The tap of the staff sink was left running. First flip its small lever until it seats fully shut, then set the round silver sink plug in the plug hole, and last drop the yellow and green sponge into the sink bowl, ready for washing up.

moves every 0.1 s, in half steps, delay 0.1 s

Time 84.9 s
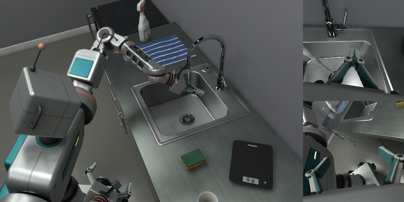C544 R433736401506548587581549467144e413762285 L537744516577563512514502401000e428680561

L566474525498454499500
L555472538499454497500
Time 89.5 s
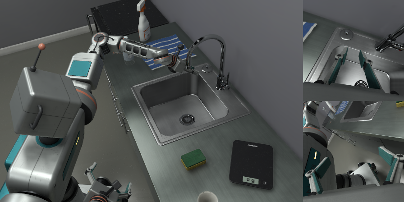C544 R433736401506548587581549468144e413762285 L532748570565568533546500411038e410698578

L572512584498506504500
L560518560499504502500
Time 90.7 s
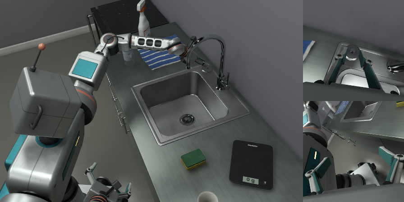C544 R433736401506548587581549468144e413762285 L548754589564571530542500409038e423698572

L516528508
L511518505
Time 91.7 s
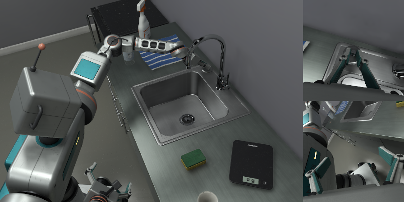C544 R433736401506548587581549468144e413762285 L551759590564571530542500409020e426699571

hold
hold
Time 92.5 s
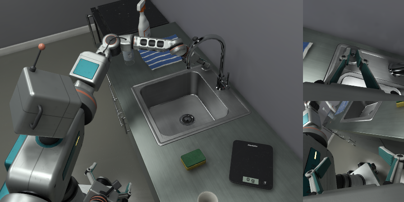C544 R433735401506548587581549468144e413762285 L550753589564571530542500409019e423697572

hold
hold
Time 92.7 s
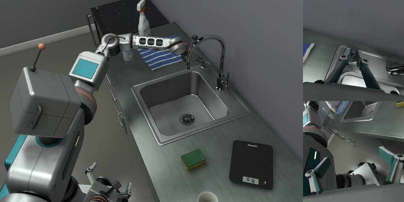C544 R433736401506548587581549468144e413762285 L549751589564571530542500409019e423697572

hold
L488500479500508500500
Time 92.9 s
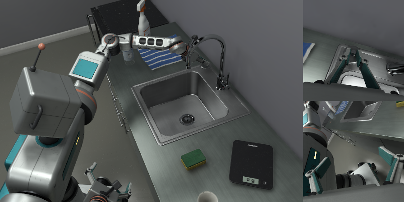C544 R433736401506548587581549468144e413762285 L549751589564571530542500409019e423697572

L478502454500516500500
L462508423501526498500
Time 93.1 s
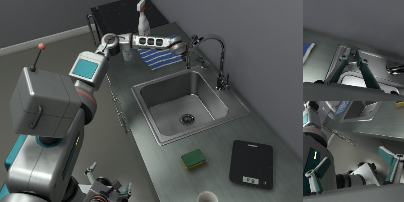C544 R433736401506548587581549468144e413762285 L549751588564571529541500409019e423697573

L450512402501532498500
L443518385499538497500
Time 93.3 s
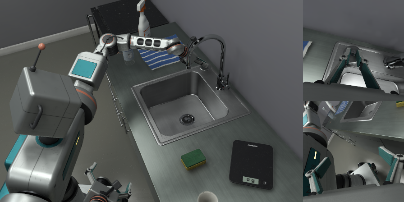C544 R433736401506548587581549468144e413762285 L546751583566571526536500407019e419698575

L441524380498542499500
L442534378498544499500
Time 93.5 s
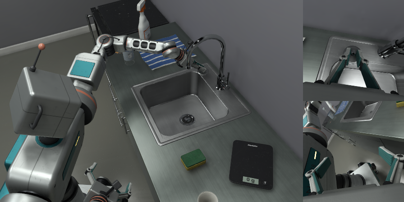C544 R433736401506548587581549468144e413762285 L541753572570570517524500403019e412703579

L442544381499544497500
L448560388499544497500
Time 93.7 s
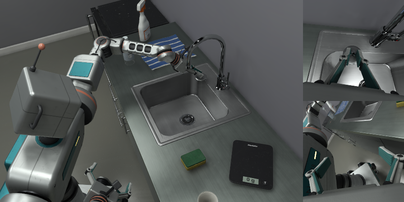C544 R433736401506548587581549468144e413762285 L536756563571570509512500401019e408709582

L453576395499544497500
L461594407499542497500
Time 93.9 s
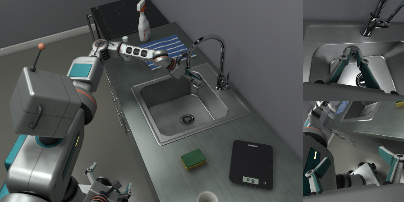C544 R433736401506548587581549468144e413762285 L532760554573569500500500400019e405715584

L462606419499540497500
L452604425498540499500
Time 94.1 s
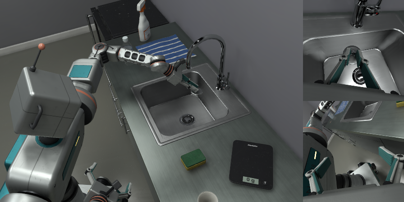C544 R433736401506548587581549468144e413762285 L529768546572568492488500401019e403721585

L440598431499540502500
L433594441500536504500
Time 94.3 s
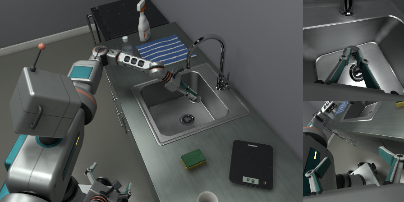C544 R433736401506548587581549468144e413762285 L525777540571568484478500403019e400728585

L436594453501528507500e466570501
L451586472501518507500e478538500
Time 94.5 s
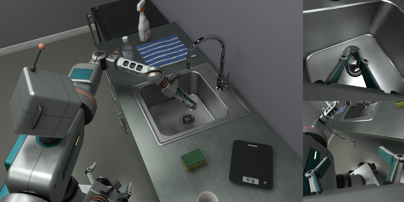C544 R433735401506548587581549468144e413762285 L521782537569569478470500405019e399732585

L471572486e491512500
L487544494
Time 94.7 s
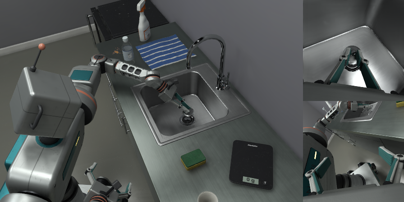C544 R433736401506548587581549468144e413762285 L516791533566570474463500407019e396737585

L496524498
hold
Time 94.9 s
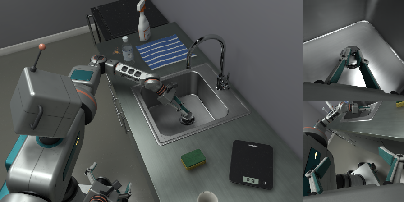C544 R433735401506548587581549468144e413762285 L515795533566571473463500407019e396736585

hold
L500500500
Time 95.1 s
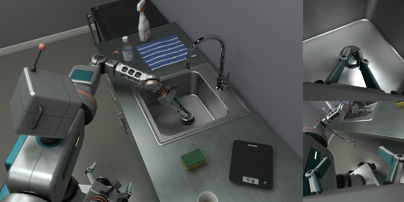C544 R433735401506548587581549468144e413762285 L515796533565571473463500407019e396736585

hold
L500508500
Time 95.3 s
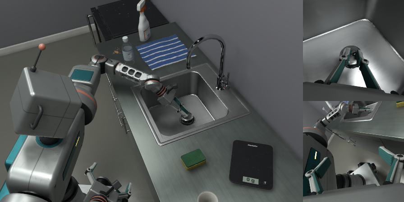C544 R433736401506548587581549468144e413762285 L515796533565571473463500407019e396736585

L501524498
L503536499
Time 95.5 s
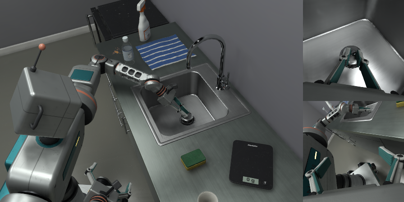C544 R433736401506548587581549468144e413762285 L515796533565571473463500407019e396736585

L503540499e525454499
L502532501e525454499
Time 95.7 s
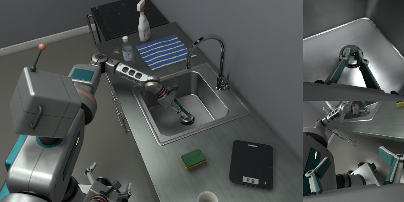C544 R433736401506548587581549468144e413762285 L515800533565571473463500407019e399732585

Le516466499
hold
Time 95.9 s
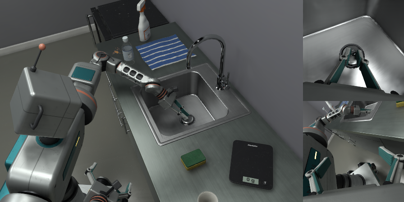C544 R433736401506548587581549468144e413762285 L515802533565571473463500407019e400730585

hold
hold
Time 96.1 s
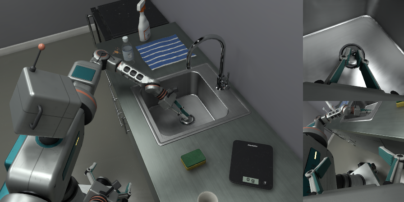C544 R433735401506548587581549468144e413762285 L515802533566570473463500407019e401728585

hold
L497504501500500500518
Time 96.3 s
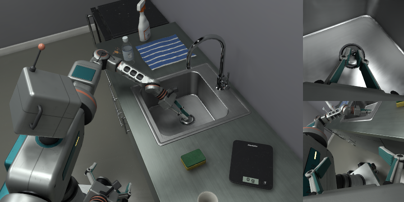C544 R433736401506548587581549468144e413762285 L515802533566571473462500407019e401728585

L497502501
hold
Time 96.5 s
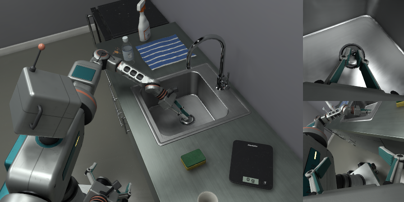C544 R433736401506548587581549468144e413762285 L515802533566571473462500407019e401728585

hold
hold
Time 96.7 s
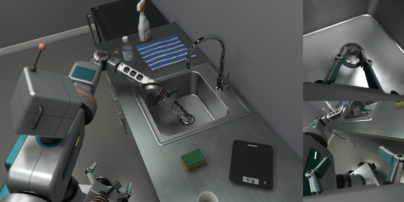C544 R433736401506548587581549468144e413762285 L515802533566571473463500407038e400730585

hold
hold
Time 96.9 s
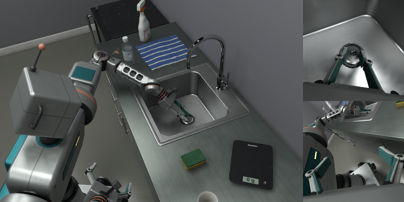C544 R433735401506548587581549468144e413762285 L515802533566571473462500407038e400731585

hold
hold
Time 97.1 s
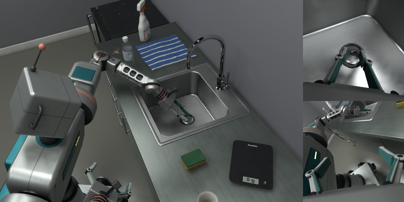C544 R433735401506548587581549468144e413762285 L515802533566571473462500407038e399731585

L497474496
L493446492
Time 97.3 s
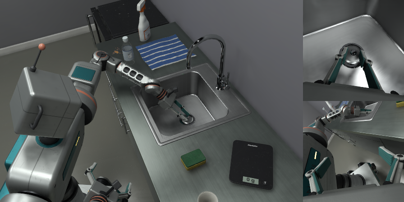C544 R433736401506548587581549468144e413762285 L515802533566571473463500407038e399732585

L484410479500502500500
L478390463500504500500
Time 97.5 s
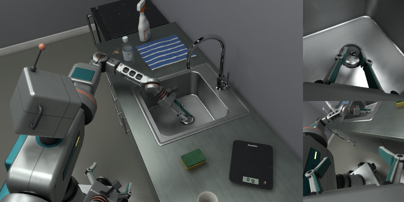C544 R433736401506548587581549468144e413762285 L515799532566571473463500407038e397735585

L474384439500506500500
L472388420500506500500
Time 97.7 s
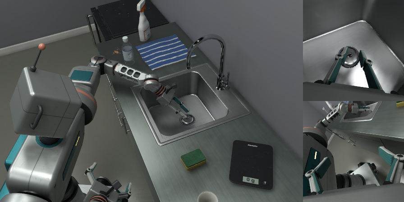C544 R433735401506548587581549468144e413762285 L513791530566570473462500408038e395738585

L475398401499510497500
L479408387499514497540
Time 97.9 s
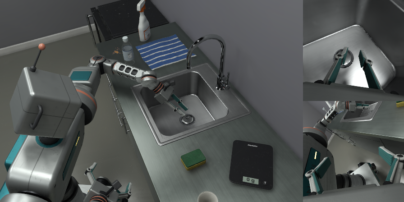C544 R433735401506548587581549468144e413762285 L511781524565570472460500408038e396737585

L486420378498520499540
L492428371500526500540
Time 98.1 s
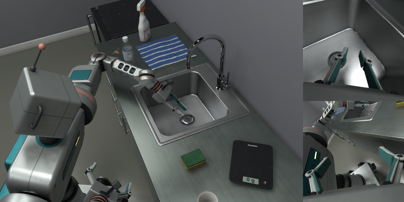C544 R433736401506548587581549468144e413762285 L509772513565570469457500410047e401725585

L496438367500530500540e576354463
L500446362498534499540e580368450
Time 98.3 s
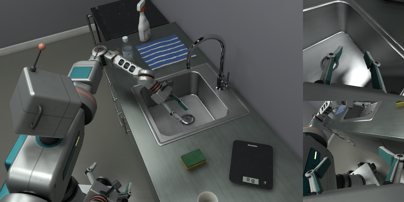C544 R433736401506548587581549468144e413762285 L508766503562570465450501413080e407712583

L502452359497536501540e584390441
L506450356497540501500
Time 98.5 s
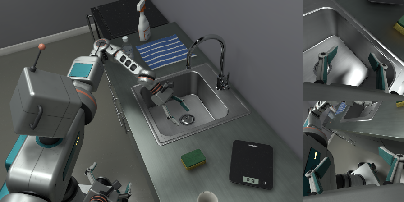C544 R433736401506548587581549468144e413762285 L508762492559570460443501418127e414702578

L506448356496542498500
L508446357495544497500
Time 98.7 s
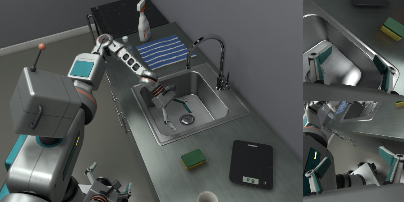C544 R433736401506548587581549468144e413762285 L508758481554570454434500424129e421694572

L507446359493546496500
L507444359493548496500
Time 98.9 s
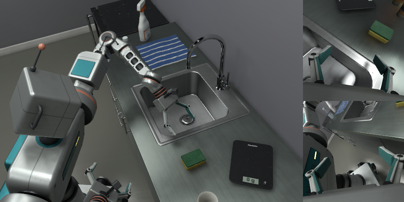C544 R433736401506548587581549468144e413762285 L509753469548570447426500433129e427690567

L508452361493548496500
L510462365493546496500e583510438
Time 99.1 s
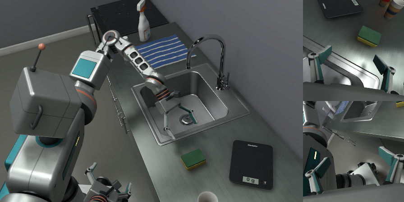C544 R433736401506548587581549467144e413762285 L509749458541569440418500443129e433688561

L511486387493538496500
L510506416493526496500
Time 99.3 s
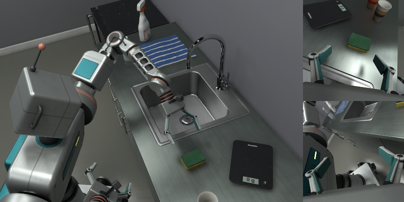C544 R433736401506548587581549467144e413762285 L510746447534568435411500454129e440689556

L508514451495514497500
hold
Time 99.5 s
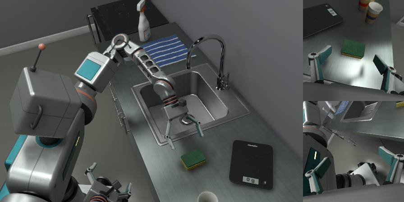C544 R433736401506548587581549468144e413762285 L511747441529567431408500460129e444690553

hold
hold
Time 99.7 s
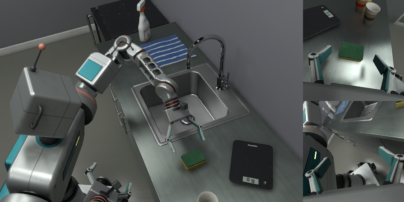C544 R433736401506548587581549468144e413762285 L511748439529566430408500462129e445691553

hold
hold
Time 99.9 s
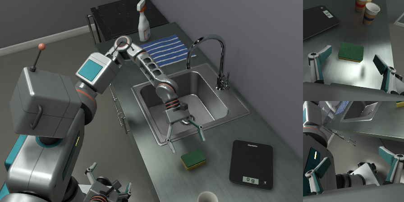C544 R433735401506548587581549468144e413762285 L511748439529566430408500462129e445691553

hold
L506516492
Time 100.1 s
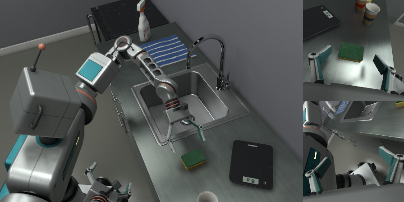C544 R433736401506548587581549468144e413762285 L511748439529566430408500462129e445691553

L511534481
L517554470500502500500
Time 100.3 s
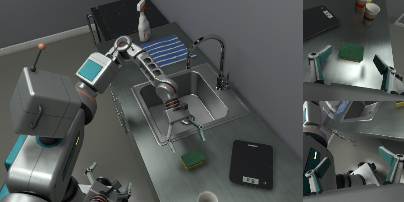C544 R433735401506548587581549468144e413762285 L512749438529566430408500462129e446691552

L518564467
L517560470
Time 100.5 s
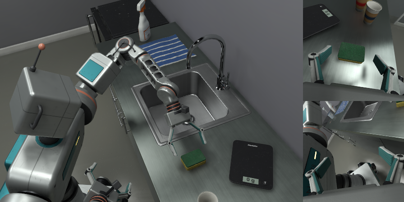C544 R433736401506548587581549468144e413762285 L513752436528566430408500462129e447692550

L513548478
L507530486
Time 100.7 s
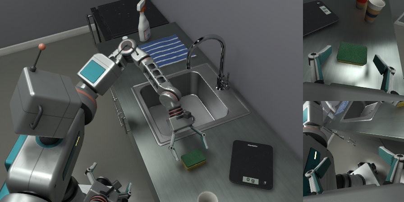C544 R433736401506548587581549468144e413762285 L514757434528566430407500463129e450694548

hold
hold
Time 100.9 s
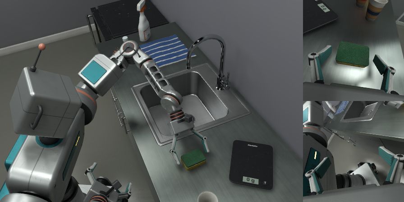C544 R433736401506548587581549468144e413762285 L515761432528566430407500463129e452695546

L500502500501500498460
L500502500501500498460
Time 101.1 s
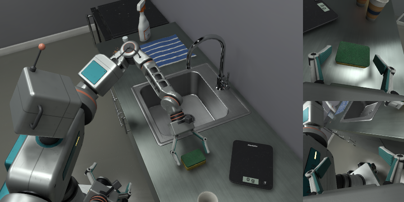C544 R433735401506548587581549468144e413762285 L515761432528565430407500463129e452695546

L500500500500500500460
L500500500500500500460
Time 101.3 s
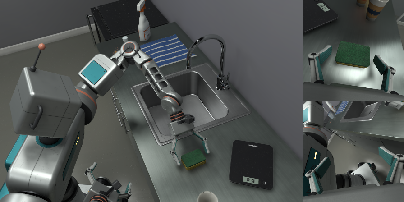C544 R433736401506548587581549468144e413762285 L515761432528566430407500463126e452694546

L500500500500500500471
hold
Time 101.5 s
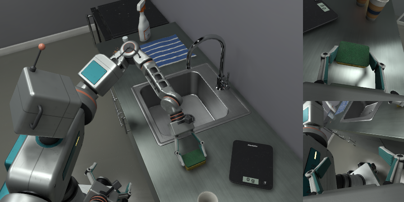C544 R433736401506548587581549468144e413762285 L515761432528565430407500463085e452694546

hold
hold
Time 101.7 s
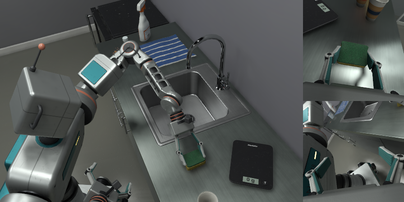C544 R433735401506548587581549468144e413762285 L515761432529565430407500463079e452694546

hold
hold
